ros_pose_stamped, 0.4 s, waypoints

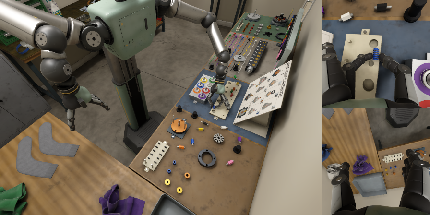R 324 -456 1267, 0 0 -100, 0 100 0, 126, tips 0 -75 145, 23 74 147, 0 74 147, -23 74 147. L 568 202 907, 28 -56 -78, -96 -23 -19, 12, tips 0 14 144, 23 -95 135, 0 -15 146, -23 -93 137. Base. Camera 822 -515 1789, -46 42 -78, 73 68 -6
right_pose: {position: {x: 0.3245, y: -0.4556, z: 1.2674}, orientation: {x: 0.000, y: -1.000, z: -0.001, w: 0.001}}
right_gripper: {position: 0.1261}
right_thumb: {thumb_x: 0.0000, thumb_y: -0.0753, thumb_z: 0.1451}
right_index: {index_x: 0.0230, index_y: 0.0736, index_z: 0.1467}
right_middle: {middle_x: 0.0000, middle_y: 0.0736, middle_z: 0.1467}
right_ring: {ring_x: -0.0230, ring_y: 0.0736, ring_z: 0.1467}
left_pose: {position: {x: 0.5683, y: 0.2020, z: 0.9072}, orientation: {x: 0.720, y: -0.609, z: 0.307, w: 0.130}}
left_gripper: {position: 0.0120}
left_thumb: {thumb_x: 0.0000, thumb_y: 0.0143, thumb_z: 0.1443}
left_index: {index_x: 0.0230, index_y: -0.0954, index_z: 0.1354}
left_middle: {middle_x: 0.0000, middle_y: -0.0155, middle_z: 0.1457}
left_ring: {ring_x: -0.0230, ring_y: -0.0928, ring_z: 0.1366}
base: {forward: 0.0000, left: 0.0000, turn_left: 0.000}

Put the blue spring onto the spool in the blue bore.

right_pose: {position: {x: 0.3246, y: -0.4555, z: 1.2674}, orientation: {x: 0.000, y: -1.000, z: -0.001, w: 0.000}}
left_pose: {position: {x: 0.5684, y: 0.2021, z: 0.9093}, orientation: {x: 0.720, y: -0.609, z: 0.306, w: 0.130}}
left_gripper: {position: 0.0003}
left_thumb: {thumb_x: 0.0000, thumb_y: 0.0118, thumb_z: 0.1434}
left_index: {index_x: 0.0230, index_y: -0.0940, index_z: 0.1357}
left_middle: {middle_x: 0.0000, middle_y: -0.0118, middle_z: 0.1444}
left_ring: {ring_x: -0.0230, ring_y: -0.0898, ring_z: 0.1386}
base: {forward: 0.0000, left: 0.0002, turn_left: 0.000}
